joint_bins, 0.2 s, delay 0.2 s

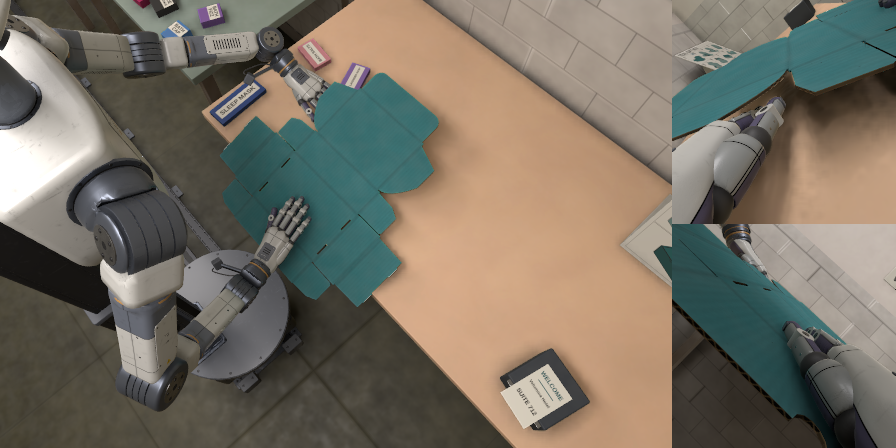R joints -34 13 -22 84 19 35 -23, 298 -128 731, 69 10 -72, 67 27 69, 30, tips 56 104 74, 26 144 96, 4 154 101, -18 145 97, -40 123 86. L joints 36 17 -45 45 104 -59 -98, 563 73 786, 5 -36 -93, -10 93 -36, 29, tips 56 -104 74, 27 -141 100, 4 -154 102, -18 -145 97, -40 -123 85. Torso joints 816. Camera 140 -618 1933, 20 33 -92, 75 -66 -7

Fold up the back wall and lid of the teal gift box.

120 127 133 144 132 105 125 45 128 128 128 128 127 129 128 127 129 128 128 128 128 128 128 140 130 111 137 132 109 152 77 128 128 128 128 128 128 129 127 127 128 128 128 128 128 128 127
